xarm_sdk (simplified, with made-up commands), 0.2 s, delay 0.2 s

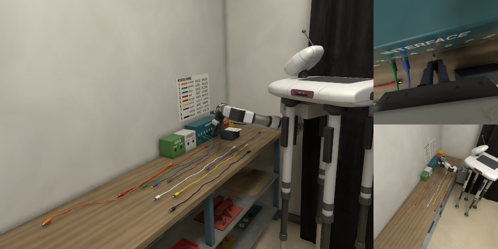R 773 248 63, 38 19 -91, 45 -89 0, 13. Base. Camera -928 1254 668, 88 -40 -26, -43 -90 -7
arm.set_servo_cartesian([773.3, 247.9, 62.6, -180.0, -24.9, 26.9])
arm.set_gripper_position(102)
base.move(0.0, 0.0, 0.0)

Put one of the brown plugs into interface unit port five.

arm.set_servo_cartesian([782.0, 253.4, 62.5, -180.0, -25.0, 26.9])
arm.set_gripper_position(1)
